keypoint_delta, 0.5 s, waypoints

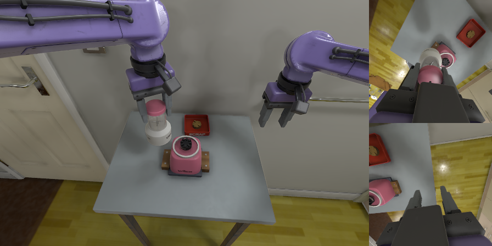R 259 387 372, 0 100 1, 100 0 -1, 50. L -73 321 340, -1 100 -1, 91 1 41, 52. Base. Camera 565, 0 73 69, 100 0 0

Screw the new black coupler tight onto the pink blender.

R500500500500501500500500500 L576519504488500507516502496 B500500500
